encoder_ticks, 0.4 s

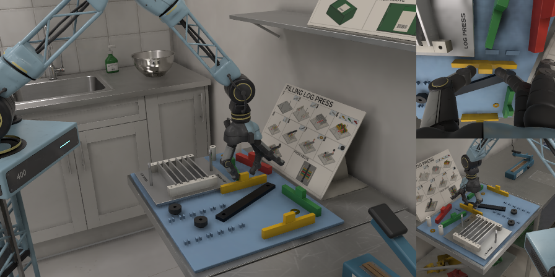R joints -33 45 -5 98 7 36 -15, 681 343 872, 3 2 -100, 78 62 4, 41, tips 0 -33 176, 30 116 164, 0 31 178, -30 122 159. Torso joints 523. Camera 896 -881 1489, -24 90 -37, 97 24 -4
1677,2559,1988,3157,2125,2453,1878,41,0,-33,176,30,116,164,0,31,178,-30,122,159,523

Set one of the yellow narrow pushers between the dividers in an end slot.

1677,2564,1989,3158,2125,2447,1878,25,0,-25,176,30,125,157,0,22,178,-30,124,157,523
